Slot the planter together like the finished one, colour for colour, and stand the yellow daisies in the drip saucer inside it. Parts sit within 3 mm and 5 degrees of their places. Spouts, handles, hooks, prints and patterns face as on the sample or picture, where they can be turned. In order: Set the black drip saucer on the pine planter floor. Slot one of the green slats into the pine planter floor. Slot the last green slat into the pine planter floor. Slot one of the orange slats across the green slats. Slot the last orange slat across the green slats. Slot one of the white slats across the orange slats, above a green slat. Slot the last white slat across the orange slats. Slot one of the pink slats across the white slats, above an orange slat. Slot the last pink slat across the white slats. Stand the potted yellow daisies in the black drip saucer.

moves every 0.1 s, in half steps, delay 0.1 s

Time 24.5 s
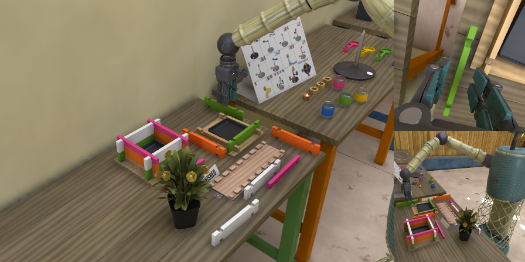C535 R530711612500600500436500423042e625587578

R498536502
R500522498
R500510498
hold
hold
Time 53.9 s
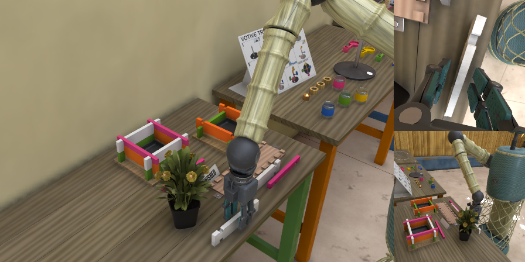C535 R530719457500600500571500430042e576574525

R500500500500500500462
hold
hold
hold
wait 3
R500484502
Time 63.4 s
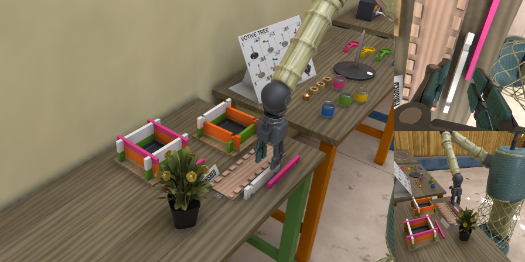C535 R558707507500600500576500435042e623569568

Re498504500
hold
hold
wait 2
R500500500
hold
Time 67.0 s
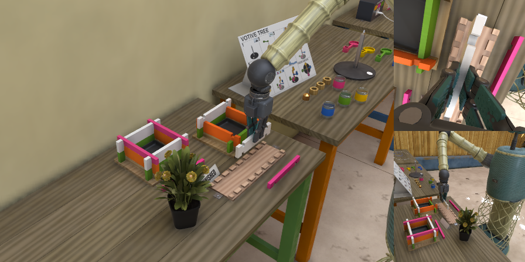C535 R550701537500600500576500435011e639573577

R482478591e528512515
R483488575e517514512
R488498557e509514509
R494510532
R497514510
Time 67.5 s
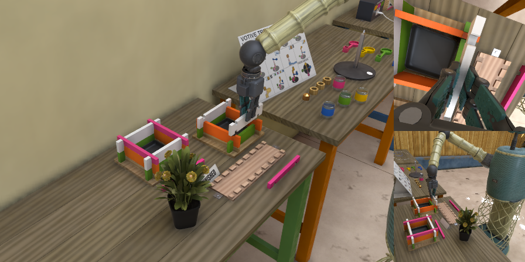C535 R545696560500600500576500435011e646577582

R498510498
hold
R502500498
hold
hold
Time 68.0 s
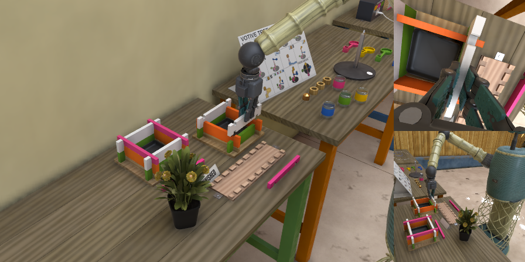C535 R545698561500600501576501435011e645578582

hold
R498504496
R498512496
R500518498
R500518498
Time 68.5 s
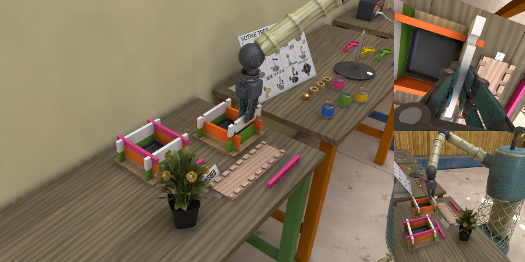C535 R545700561500600501576501435011e645578582

R500514498
R500510498
R500510500
R500512500
R500518498
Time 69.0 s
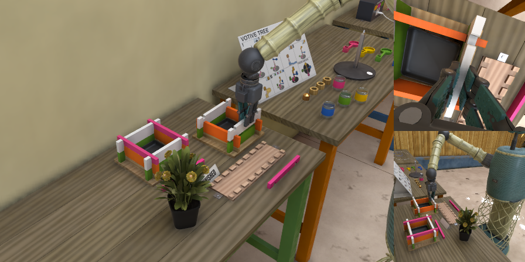C535 R545703561499600501576501435011e643580582

R498520498e494512503
R498516498
R500518498
R500514500
R500508500
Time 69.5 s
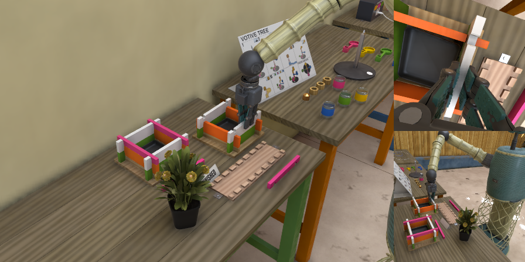C535 R545706561500600501576501435011e642581582

R500506500
hold
hold
R500504498500500500523
R500500498
hold
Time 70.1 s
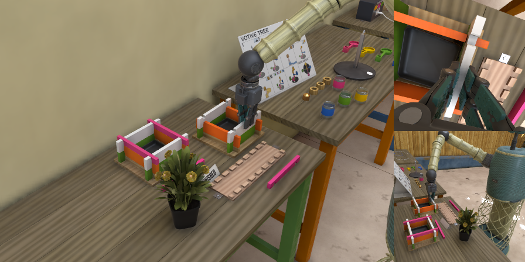C535 R545706561500600501576501435012e642581582

hold
hold
hold
hold
hold
R498482500
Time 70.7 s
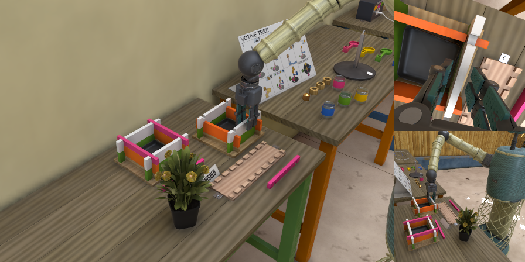C535 R545706561500600501576501435034e642581582

R500464498
R510448487e526480499
R523446474500500500508
R544462453
R562486431e533474496
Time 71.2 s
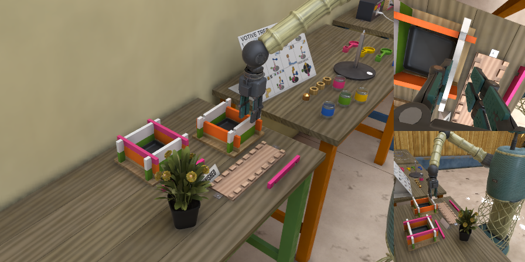C535 R549695557499600501576501435040e648576582

R569508421e526484499
R571522422498500498500e516490498
R571534424e506496499
R569540425e496500498
R562542429e488502499
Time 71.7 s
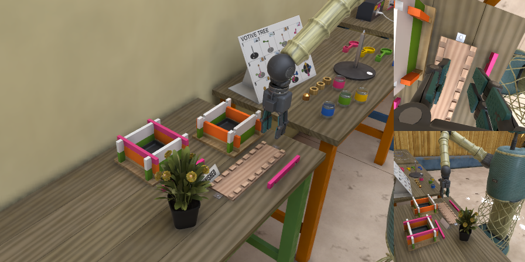C535 R567700536500600500576501435042e654571581

R558544436e480506498
R546544451e476510499
R530540465e476514501
R516532480e480516502
R507522493
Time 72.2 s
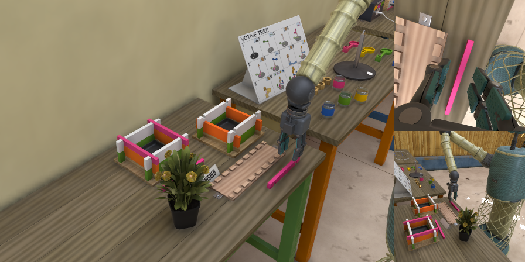C535 R580711523500600500576500435042e648573580

R502510500500498500500
R500502500
hold
hold
R493506491
R486514482
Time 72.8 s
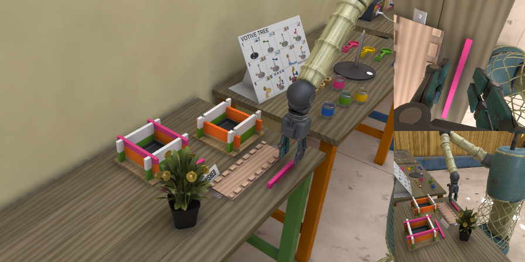C535 R580713522500600500577500436042e646575581

R481524476500502500500
R481532476
R488536485e462526500
R495536493
R498528498
